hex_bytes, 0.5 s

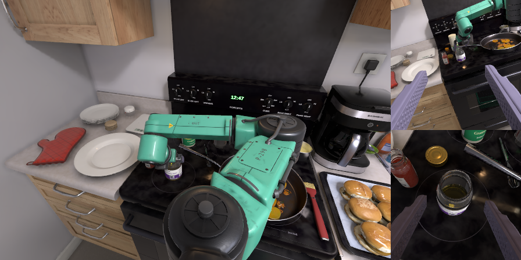R -94 466 493, 5 76 65, 100 -1 -7, 80. L -379 214 -112, 42 18 89, 88 15 -44, 80. Camera 1511, 0 56 83, 100 0 0

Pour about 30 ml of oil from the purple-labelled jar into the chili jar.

757808ABD800800800000800800800800800800000
